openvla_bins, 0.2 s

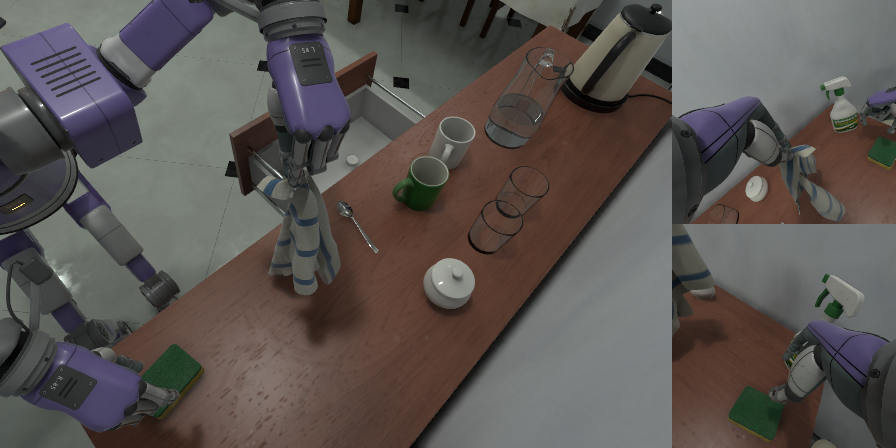R -238 203 512, 12 36 93, 85 45 -29, 32, tips 15 14 125, 15 79 126, 7 44 74, -10 40 66. L -46 -55 441, -15 66 73, -47 -70 54, 0, tips 15 -37 125, 17 -50 125, 7 -45 63, -10 -43 56. Camera 1545, 8 -52 -85

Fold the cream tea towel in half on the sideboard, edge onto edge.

128 128 128 128 128 128 85 128 128 128 128 128 128 128 128 128 128 128 128 128 128 128 128 128 128 0 128 128 128 128 128 128 128 128 128 128 128 128
